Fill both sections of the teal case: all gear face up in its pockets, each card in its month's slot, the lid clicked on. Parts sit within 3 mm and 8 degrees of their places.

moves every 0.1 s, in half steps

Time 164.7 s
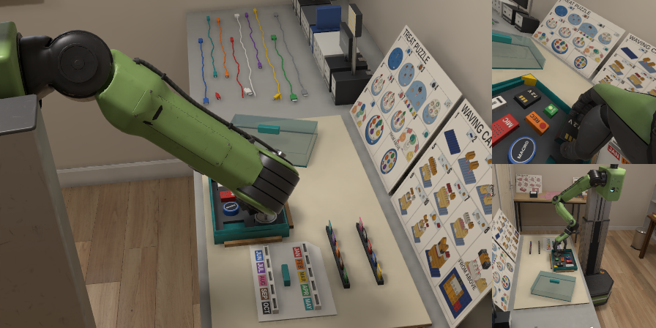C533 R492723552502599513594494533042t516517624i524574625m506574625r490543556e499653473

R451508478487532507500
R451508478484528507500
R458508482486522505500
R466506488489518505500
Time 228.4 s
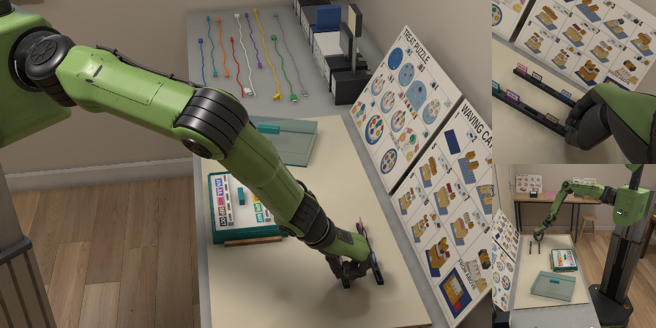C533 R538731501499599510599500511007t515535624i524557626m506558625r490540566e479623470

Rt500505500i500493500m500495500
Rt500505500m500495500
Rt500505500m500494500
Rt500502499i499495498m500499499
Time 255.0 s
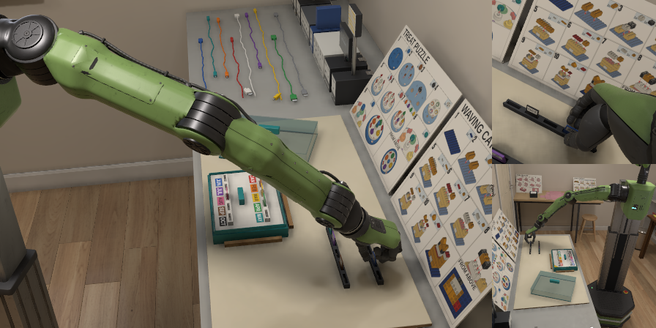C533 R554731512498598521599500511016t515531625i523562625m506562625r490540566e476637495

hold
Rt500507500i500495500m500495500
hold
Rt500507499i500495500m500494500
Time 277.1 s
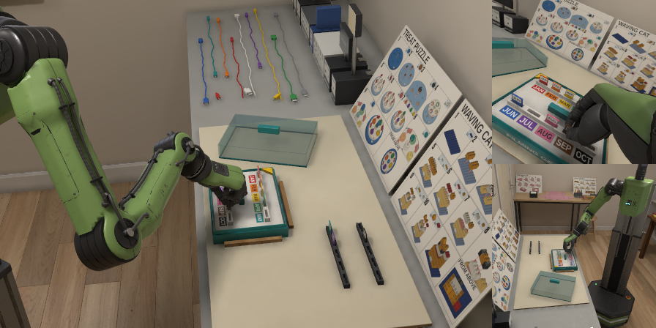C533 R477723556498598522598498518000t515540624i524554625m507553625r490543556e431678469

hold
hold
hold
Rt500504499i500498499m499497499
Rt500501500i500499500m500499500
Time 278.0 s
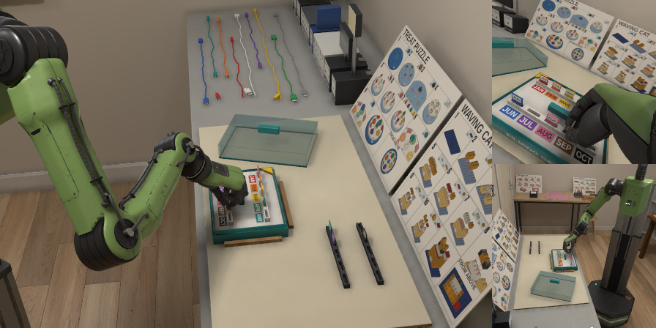C533 R477723556498598522598498518004t515537625i524557625m506556625r490543556e431678469

Rr500498506
Rt500497500r500498508
hold
Rt500499500r500499504
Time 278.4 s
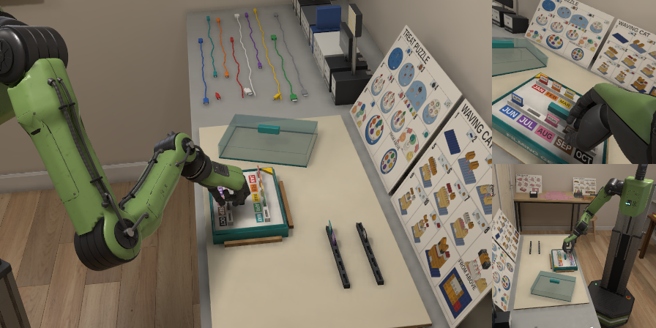C533 R477723556498598522598498518014t515533625i524562625m506562625r490541563e431678469

hold
Rr500500502
hold
hold
R498482500t500499500i500501500m500501500
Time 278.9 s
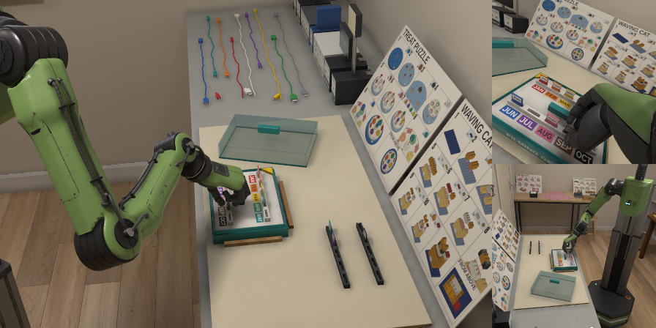C533 R477723556498598522598498518015t515532625i524562625m506562625r490540566e431678469

R500466500498500496500
R512462498494496492500
R528470496486492488500
R554484491478492486500
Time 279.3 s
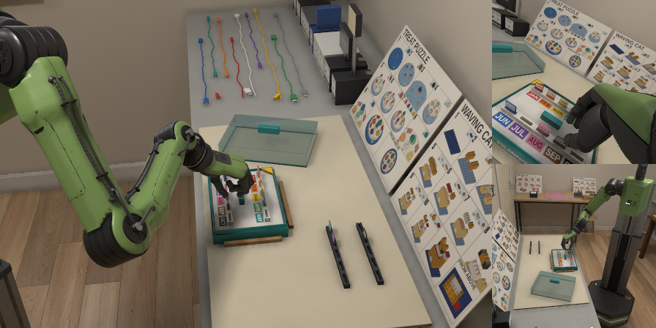C533 R481716555504599515597493522016t515531625i524562625m507563625r490540566e435676469

R576496485474496486500
R590506477470500488500
R596512471470504490500
R596514467472506492500
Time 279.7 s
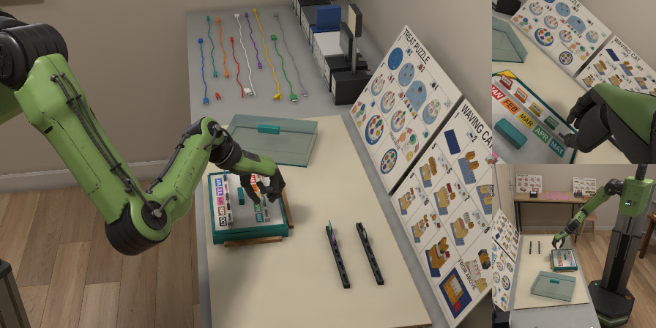C533 R500718549512599494597490523017t515531625i524563625m507563625r490540566e443674475

R596516465474508494500
R594516461474510498500
R594514459476512500500
R592514455478512502500
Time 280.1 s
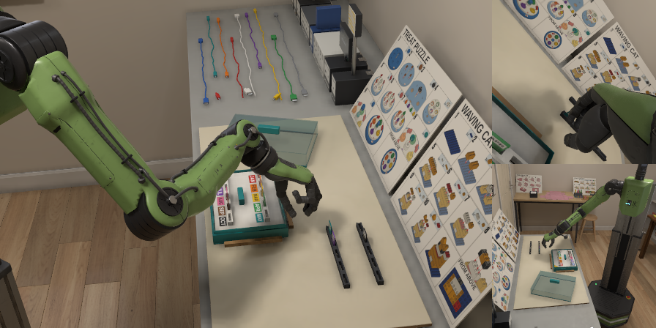C533 R520722540512596475598492518017t515531625i524563625m507563625r490540566e450673483

R589514453480512502500
R572514457484512504500
R554510465488510504500
R530506478
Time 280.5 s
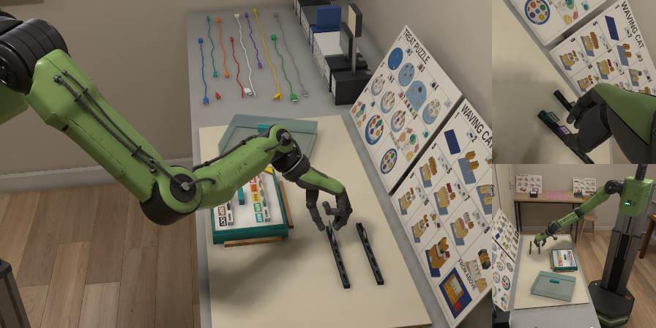C533 R533725532506593464599497511017t515531625i524563625m507563625r490540566e456671491

R514500488496502500500
R504498494498500500500
hold
hold
hold
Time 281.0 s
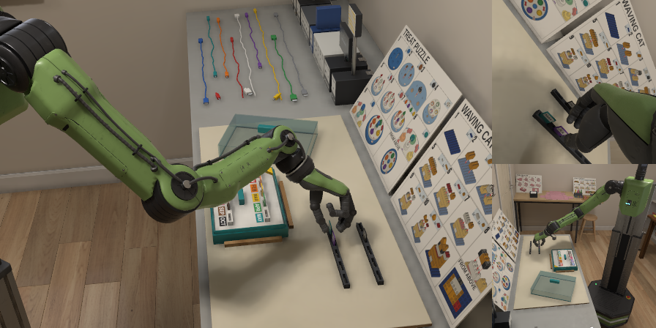C533 R534725531506593463599497511017t515531625i524563625m507563625r490540566e457670491

R502512500502500500500
R504522498504500502500
R502524500
R500520500
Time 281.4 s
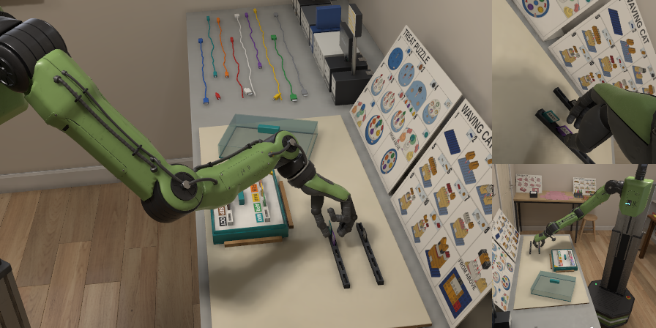C533 R535728531506593465599498510017t515531625i524563625m507563625r490540566e456671492

R500514500502500500500
R500510500502500500500
hold
R498502500
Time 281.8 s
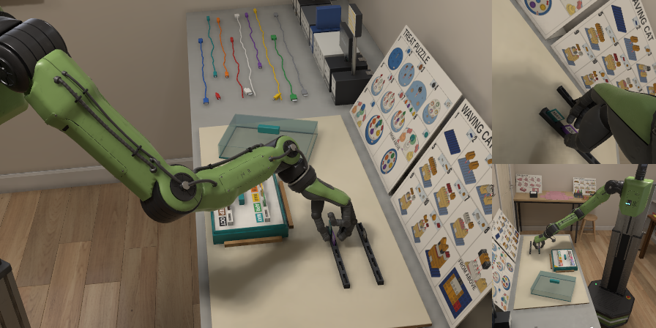C533 R535731531505594466599498511017t515531625i524563625m507563625r490540566e456672493

hold
R500500500
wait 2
Rt500505500i500496500m500495500
Rt500506500i500495500
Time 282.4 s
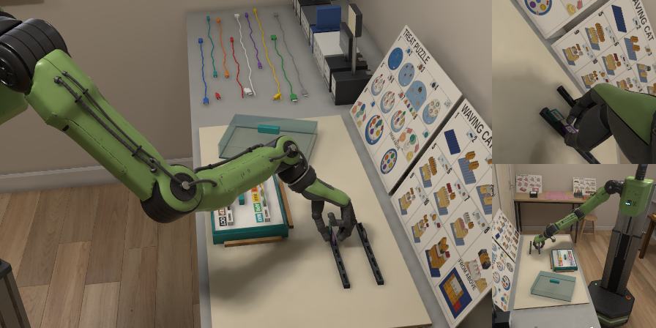C533 R535731531505594466599498511012t515533625i524560626m507560626r490540566e456672493

Rt500506500i500495500m500494500
Rt500505500i500494500m500494500
Rt500505500i500494500m500494500
Rt500505500i500494500m500495500
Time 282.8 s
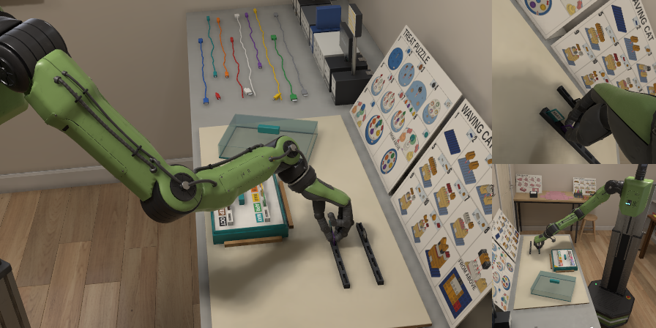C533 R535731531505594466599498511000t515539625i524554626m507553626r490540566e456672493

Rt500503499i499498499m500499499
Rt501508497i499497498m499497498r500500498
Rt501510496m499497497r500500497
Rt501510497i499495499m499494498r500500497
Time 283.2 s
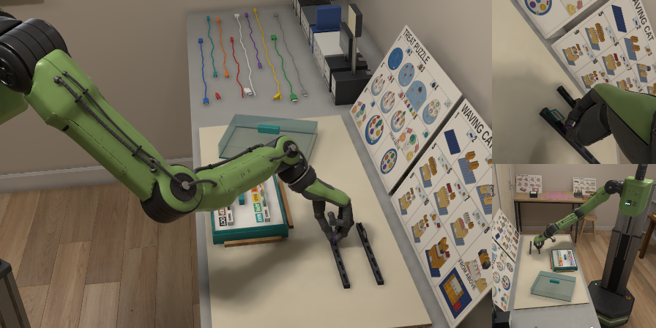C533 R535731531505594466599498511000t515540624i524554626m506553625r490540564e456672493

Ri499495498r500500497
Rr500500497
Rr500500497
R500498500
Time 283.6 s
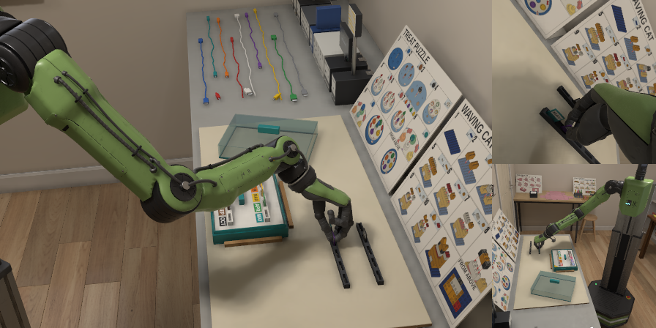C533 R535731531505594466599498511000t515540625i524553625m506553626r490540560e456672493

R498484500m500495497r500501497
R496468500498502498500
R486458496498508496500
R472458490500512494500r500501498
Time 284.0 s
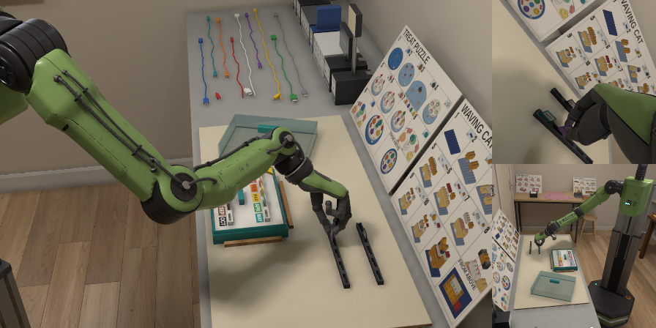C533 R533724530506593465600496507000t515540625i524553625m506553626r490541557e456670491

R448462481502518494500
R426470475500522496500
R414476469498522498500
R410482469498520500500
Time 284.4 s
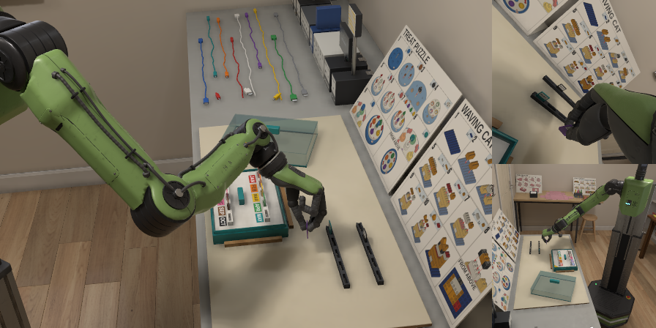C533 R518718525504593464599493493000t515540625i524553625m506553626r490542556e454669481

R408484467498520500500
R408486467498520500500
R408486467498518500500
R412486467498518500500
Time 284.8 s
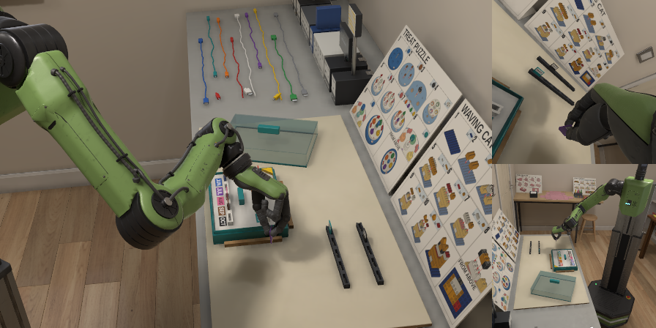C533 R499715518500593464598492480000t515540625i524553625m506553626r490542556e450667471

R424486471500516500500
R442490479500512502500
R466496490
R486498496
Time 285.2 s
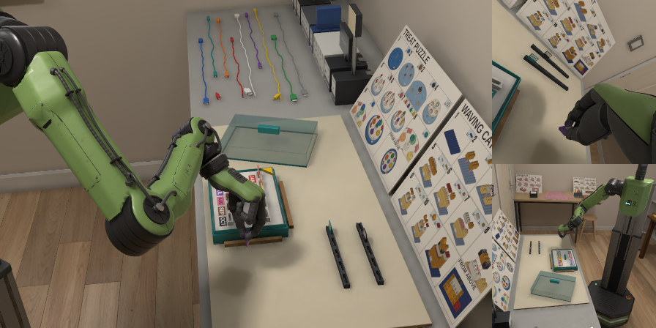C533 R488713514498593464596492473000t515540625i524553625m506553626r490542556e446667466

R496500498
R498500500500502500500
hold
R500500500
B500500501
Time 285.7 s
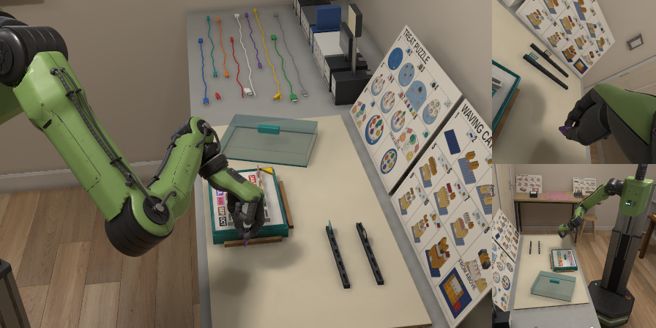C533 R488713514497593464596492472000t515540625i524553625m506553626r490542556e446667466

B500500508
B500500522
R500498502 B500500538
R500498504 B500500553
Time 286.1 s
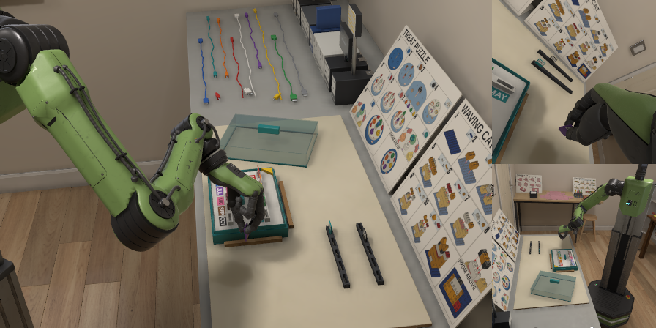C533 R488713521500593464597492478000t515540625i524553625m506553626r490542556e449667472

B500500563
R500500502 B500500571
R500500502500498500500 B500500574
B500500574
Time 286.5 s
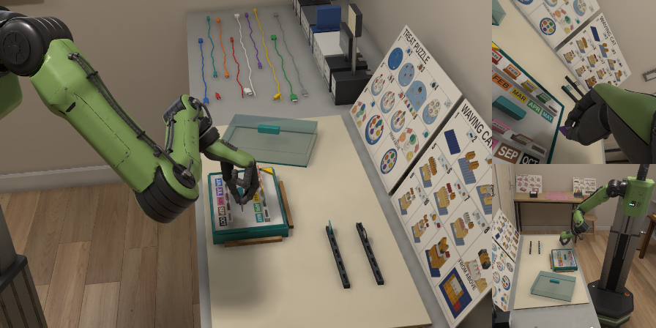C533 R484713548507593464600492498000t515540625i524553625m506553626r490542556e456667491

B500500569
B500500563
B500500552
B500500538
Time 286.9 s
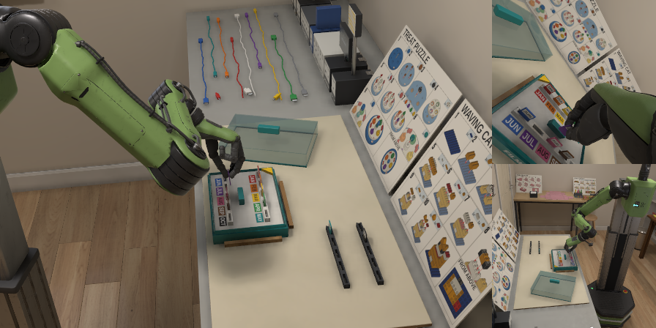C533 R477713571513593466598492517000t515540625i524553625m506553626r490542556e459667510

R499500497 B500500522
hold
R502500496500502500500
R501500498
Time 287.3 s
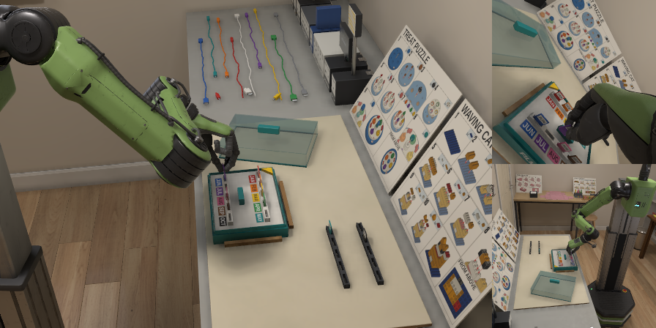C533 R474713576515593466598492520000t515540625i524553625m506553626r490542556e459667514

hold
hold
R498516504500504504500
R500532504499506506500
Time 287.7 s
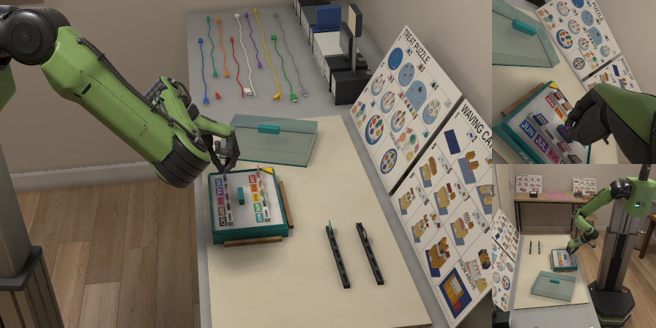C533 R474714576513593466598493519000t515540625i524553625m506553626r490542556e459668514

R500536504499506506500
R501532503500506504500
R502526501500504504500
R500522500
